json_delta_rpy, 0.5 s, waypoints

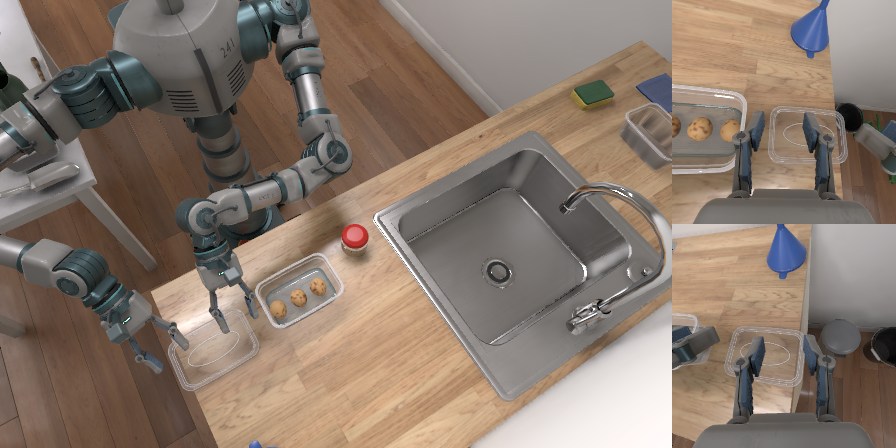R 541 -318 107, 71 22 -67, 16 -97 -16, 50. L 546 -177 106, 71 -12 -70, 0 -99 16, 50. Base. Camera 852 -152 991, -39 25 -89, 52 85 1

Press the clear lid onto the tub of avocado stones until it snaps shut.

{"right": {"position": {"x": -3.3, "y": -4.6, "z": -63.8}, "rotation": {"roll": -0.1, "pitch": 0.5, "yaw": 0.3}}, "left": {"position": {"x": -2.1, "y": -6.8, "z": -63.7}}}
